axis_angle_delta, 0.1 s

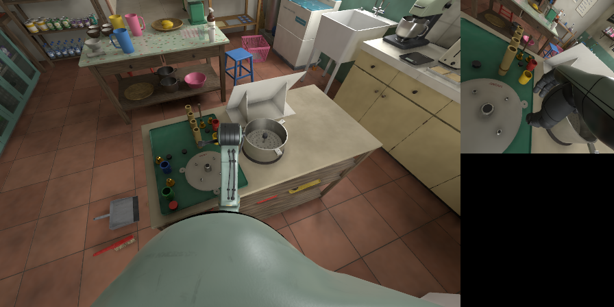R 592 -69 915, 2 -1 -100, 99 -13 2, 55, tips 19 20 149, 31 93 150, 8 93 150, -13 48 80. Base. Head -9 54. Camera 102 -12 1544, 58 -10 -81, -16 -99 0

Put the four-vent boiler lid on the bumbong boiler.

position: -1.6 4.8 -1.1; rotation: 0.04 0.24 0.97 4.1; gripper: 5.4; thumb: 0.0 0.0 0.0; index: 0.0 0.0 0.0; middle: 0.0 0.0 0.0; ring: 0.0 0.0 0.0
base: 0.0 0.0 0.0
head: 0.1 0.0
